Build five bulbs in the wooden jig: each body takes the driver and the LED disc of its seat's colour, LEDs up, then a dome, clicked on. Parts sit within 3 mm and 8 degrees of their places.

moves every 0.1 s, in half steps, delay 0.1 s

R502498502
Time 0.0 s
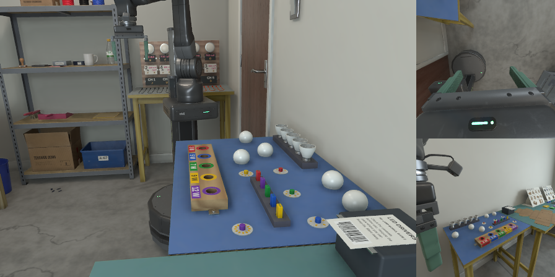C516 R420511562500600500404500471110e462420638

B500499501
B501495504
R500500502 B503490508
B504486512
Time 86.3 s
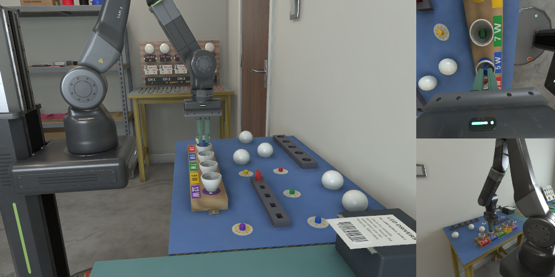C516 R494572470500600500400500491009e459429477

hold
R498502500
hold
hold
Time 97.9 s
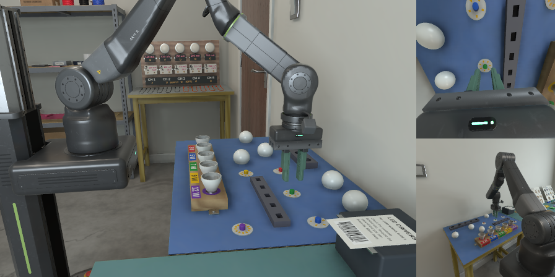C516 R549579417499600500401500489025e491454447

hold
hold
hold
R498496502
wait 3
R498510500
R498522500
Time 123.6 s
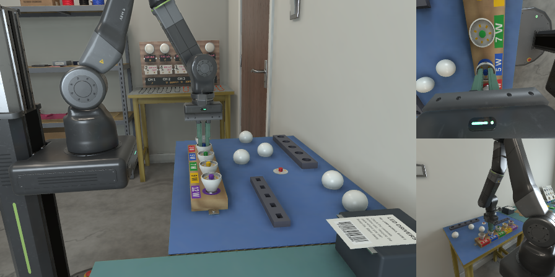C516 R494573470500600500401500489015e459429477

R498496498
R498482498
R502464498
R517456495
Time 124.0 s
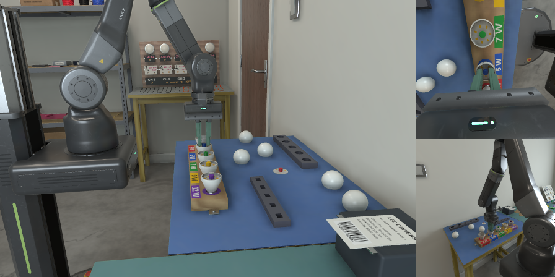C516 R494570470500600500401500489015e455427476

R537458489500500500510
R563478480
R585502474
R596516470
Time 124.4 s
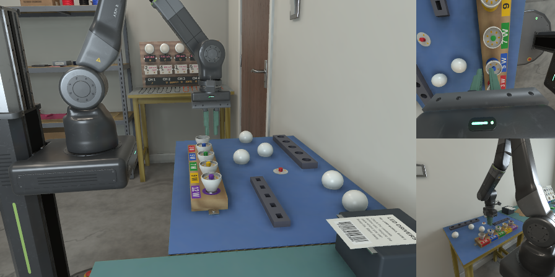C516 R505564467500600500401500489015e458428473

R598518469
R596516470
R596516470
R596518470
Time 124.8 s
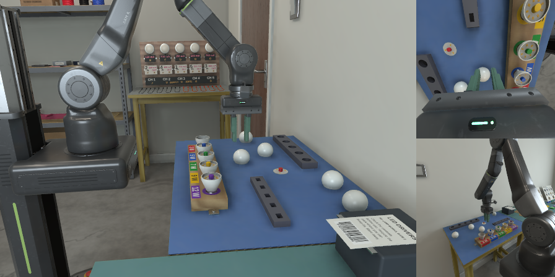C516 R527568460499600500401499489025e474437470

R594518470
R583522474
R565526480
R539532489
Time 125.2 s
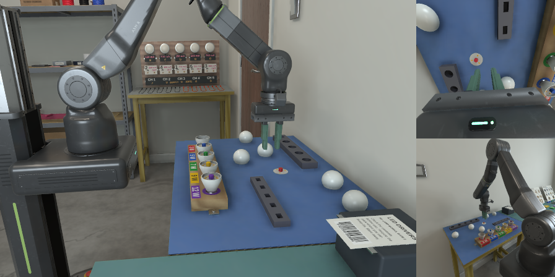C516 R546573454499600500401499489025e487447467

R513532495
R502518500
hold
R498500500
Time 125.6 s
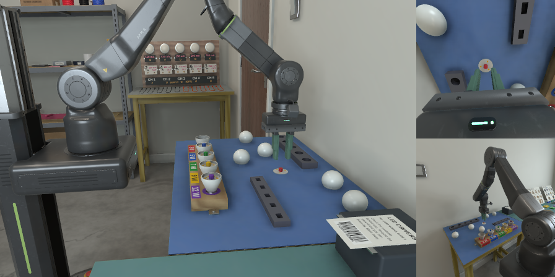C516 R550578453499600500401499489025e490451467

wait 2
R498498500
hold
R496496501
hold
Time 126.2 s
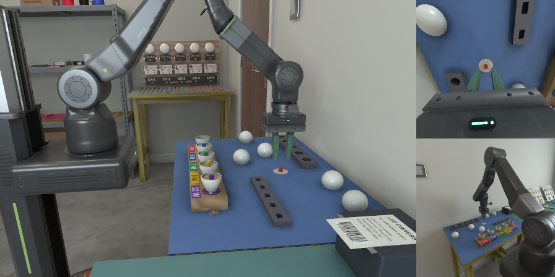C516 R550578453500600500401500489025e490450467

R498498500
hold
hold
R498510500
R498522500
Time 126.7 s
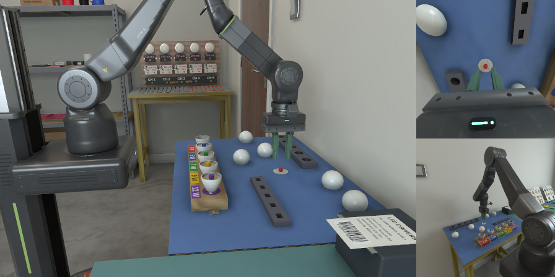C516 R550579453500600500401500489025e490451467

R498530500
R500532500
R498528500
R498518500
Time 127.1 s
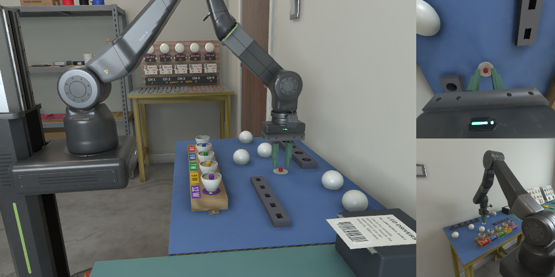C516 R550586453499600500401499489025e494455467

R498508500
hold
hold
R498498500500500500485
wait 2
